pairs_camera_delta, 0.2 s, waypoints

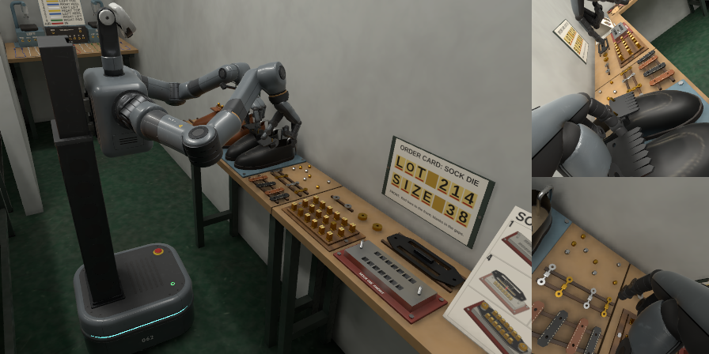R 49 -122 1341, -31 93 20, 89 21 40, 71, tips 17 -13 122, 29 105 123, 6 44 75, -13 41 67. L -51 -213 1636, -1 88 47, -65 -36 67, 33, tips 17 -12 123, 26 -78 125, 6 -45 63, -14 -43 56. Base. Camera 1485, 3 -88 -48

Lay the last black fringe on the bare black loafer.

R: position x=+0 y=+0 z=+0 grip=-1 thumb thumb_x=+0 thumb_y=+0 thumb_z=+0 index index_x=+0 index_y=+1 index_z=+0 middle middle_x=+0 middle_y=+0 middle_z=+1 ring ring_x=+0 ring_y=+0 ring_z=+0 | L: position x=+0 y=+5 z=+3 grip=-15 thumb thumb_x=+3 thumb_y=-20 thumb_z=-3 index index_x=-2 index_y=+21 index_z=-4 middle middle_x=+0 middle_y=+0 middle_z=+0 ring ring_x=+0 ring_y=+0 ring_z=+0 | base forward=+0 left=+0 turn_left=+0.0
